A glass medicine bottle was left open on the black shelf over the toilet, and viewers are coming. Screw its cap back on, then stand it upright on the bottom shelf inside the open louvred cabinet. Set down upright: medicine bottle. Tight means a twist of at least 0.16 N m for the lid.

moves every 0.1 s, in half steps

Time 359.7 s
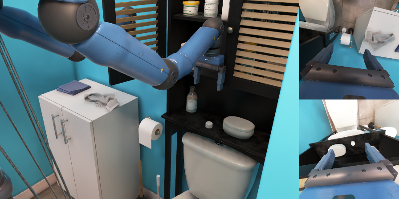C527 R558614498500600500424500565094e508577439 L476612568500600500424500565094e426577510

R500500500500500500460
R500500500504500498500
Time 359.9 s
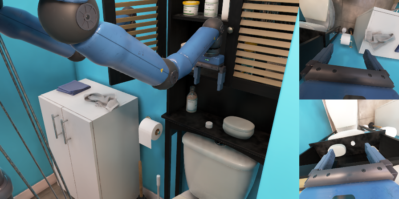C527 R558614498500600500424500565094e508577439 L476612568500600500424500565094e426577510

R499498502509500492500
R499498502515500486500
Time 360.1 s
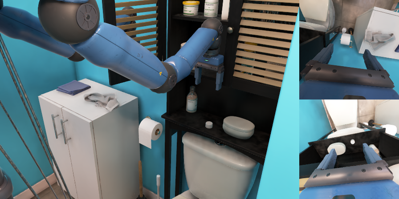C527 R558614498503600504424500565083e507580438 L476613568500600500424500565094e426577510

R498498503522500483500
R500496504525500480500
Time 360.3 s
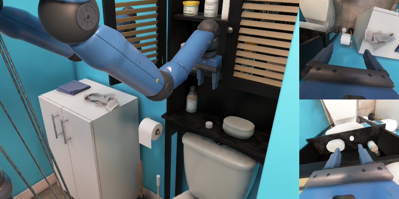C527 R558614499510599512424500565055e504585435 L476613568500600500424500565094e426577510

R501496503526498478500
R501496503525498477500
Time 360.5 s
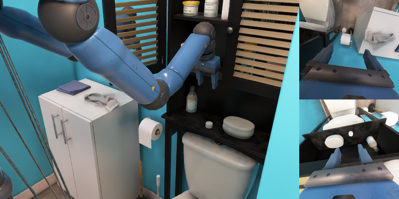C527 R558614499518596522423500564054e500590431 L476612568500600500424500565094e426577510

R500496504525500477500
R500496504526500478500
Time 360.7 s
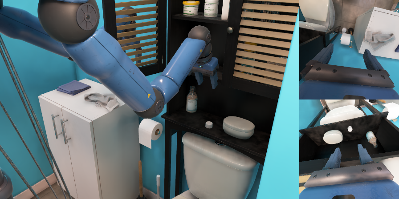C527 R558613500526592531423500564054e496595427 L476612568500600500424500565094e426577510

R500494504525500480500
R500494504526500478500 L498498499
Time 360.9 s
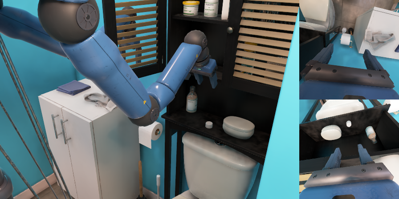C527 R558612500535584542423500564054e493599422 L476612568500600500424500565094e426577510

R498494503526500478500
R499492502526500478500
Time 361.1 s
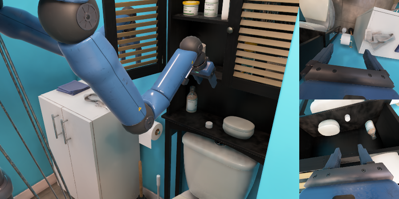C527 R558612501541576550423500564054e489603418 L476612568500600500424500565094e426577510

R499492502526500478500
R499492502525498477500
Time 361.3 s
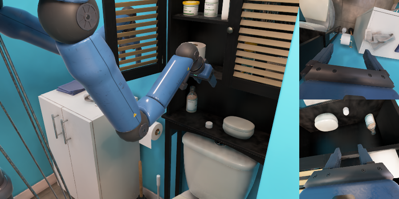C527 R557611501547567557423500564054e485606413 L476612568500600500424500565094e426577510

R499492502525498477500
R498492503526500478500
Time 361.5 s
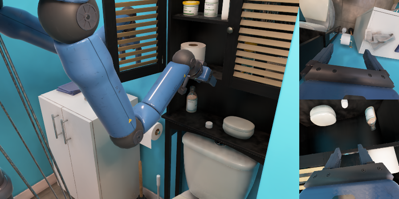C527 R557610501552557564423500564054e481609409 L476612568500600500424500565094e426577510

R496492502526500478500
R497490501526500478500
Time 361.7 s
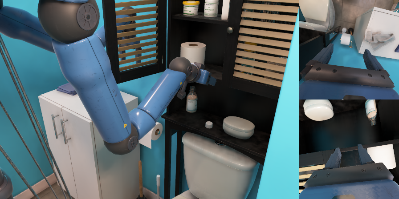C527 R557609501557545569423500564054e477611404 L476612568500600500424500565094e426577510

R497490501526500478500
R497492501523500481500
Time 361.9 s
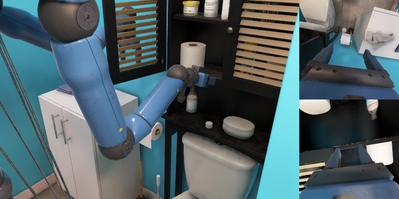C527 R557608502559537572423500564054e474612401 L476612568500600500424500565094e426577510

R498494499518500485500
R498494499509500492500
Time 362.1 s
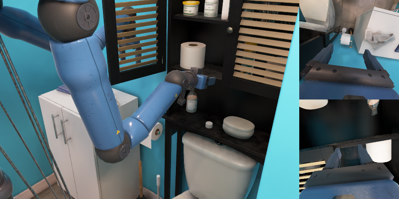C527 R557608501561527574423500564054e472613398 L476612568500600500424500565094e426577510

R498498499
hold
hold
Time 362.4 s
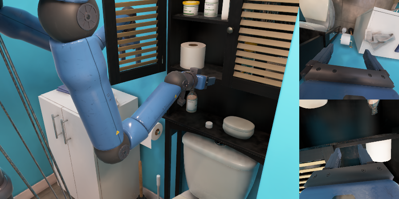C527 R557607501561526574423500564054e472613398 L476612568500600500424500565094e426577510

hold
R500502500 L500502500
R500510500e500512500 L500510500e500512500
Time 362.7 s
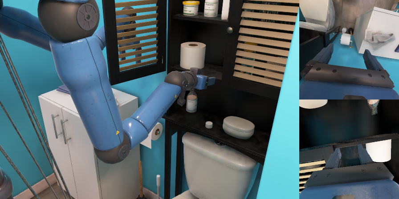C527 R557608501561526574423500564054e472613398 L476613568500600500424500565094e426577510

R500522500e500524500 L500522500e500524500
R500532500e500534500 L500532500e500534500
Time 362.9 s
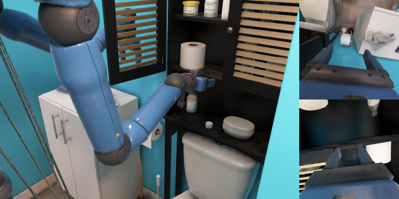C527 R556610501561526574423500564054e472616398 L476615568500600500424500565094e426579510

R500540500e498538499 L500540500e500540500
R500548500e498542496 L500548500e499544497
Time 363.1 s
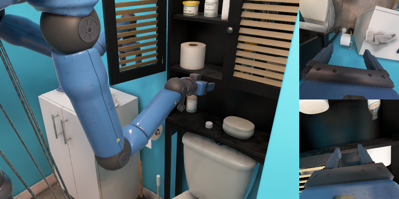C527 R557615501561526574423500564054e472620398 L476620568500600500424500565094e426584510

R500550500e498542496 L500550500e499544497
R500544500e499540497 L499544497e500542500
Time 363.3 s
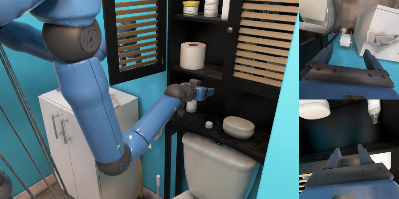C527 R557619502561526574423500564054e471625398 L476624568500600500424500565094e426589510

R498538499e498540499 L499538497e500540500
R498538499e498540499 L500538500e500540500
